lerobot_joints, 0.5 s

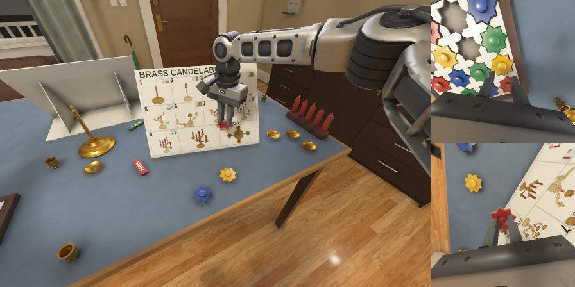R joints 105 19 -113 64 111 -81 87, 558 -128 144, 0 0 -100, 72 69 0, 20. L joints 83 78 -91 66 -88 82 63, 406 588 66, 0 0 -100, 97 -26 0, 34. Torso joints 369. Base. Camera 122 -15 448, 73 -13 -67, -18 -98 0
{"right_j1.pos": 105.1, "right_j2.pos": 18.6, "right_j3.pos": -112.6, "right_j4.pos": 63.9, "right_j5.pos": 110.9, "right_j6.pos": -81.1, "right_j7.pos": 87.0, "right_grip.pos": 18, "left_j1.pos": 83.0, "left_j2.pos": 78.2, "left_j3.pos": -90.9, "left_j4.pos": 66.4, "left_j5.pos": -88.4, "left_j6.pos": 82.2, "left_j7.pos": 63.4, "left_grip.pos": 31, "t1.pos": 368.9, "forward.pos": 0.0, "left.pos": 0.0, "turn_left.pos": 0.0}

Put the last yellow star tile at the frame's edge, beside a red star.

{"right_j1.pos": 110.8, "right_j2.pos": 9.3, "right_j3.pos": -109.7, "right_j4.pos": 51.4, "right_j5.pos": 116.0, "right_j6.pos": -91.0, "right_j7.pos": 84.9, "right_grip.pos": 0, "left_j1.pos": 83.9, "left_j2.pos": 79.0, "left_j3.pos": -88.5, "left_j4.pos": 90.5, "left_j5.pos": -91.2, "left_j6.pos": 85.5, "left_j7.pos": 84.5, "left_grip.pos": 34, "t1.pos": 368.2, "forward.pos": 0.0, "left.pos": 0.0, "turn_left.pos": 0.0}
